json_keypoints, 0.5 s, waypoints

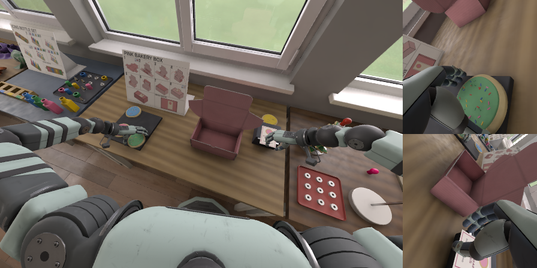R 425 -269 131, 3 2 -100, 47 88 3, 26, tips 12 20 105, 18 58 105, 3 59 105, -11 59 102. L 437 405 22, -5 -8 -100, -60 80 -4, 81, tips 13 20 98, 18 -99 98, 3 -99 99, -10 -100 96. Base. Head 7 58. Camera 122 9 663, 52 7 -85, 12 -99 0
{"right": {"points": [421.9, -271.9, 251.4, 414.3, -289.9, 130.7, 436.1, -249.1, 132.1], "thumb": [12.4, 19.6, 104.7], "index": [17.6, 58.3, 105.2], "middle": [2.9, 58.7, 105.3], "ring": [-10.5, 59.4, 102.4]}, "left": {"points": [442.8, 415.2, 141.6, 406.8, 445.6, 20.4, 467.2, 365.3, 23.9], "thumb": [12.8, 20.1, 97.7], "index": [18.1, -98.9, 98.4], "middle": [3.1, -99.4, 99.3], "ring": [-10.3, -99.5, 96.5]}, "base": [0.0, 0.0, 0.000], "head": [0.125, 1.013]}

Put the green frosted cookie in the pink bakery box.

{"right": {"points": [421.6, -272.1, 251.5, 413.9, -290.2, 130.8, 435.9, -249.1, 132.3], "thumb": [12.6, 19.1, 104.4], "index": [17.5, 57.7, 104.9], "middle": [2.8, 59.3, 105.2], "ring": [-10.5, 59.3, 102.4]}, "left": {"points": [442.0, 416.0, 134.0, 406.8, 445.8, 12.3, 466.6, 365.0, 16.8], "thumb": [12.6, 19.9, 98.0], "index": [18.0, -98.1, 98.7], "ring": [-10.2, -99.7, 96.4]}, "base": [-0.4, 0.3, 0.000], "head": [0.121, 1.005]}
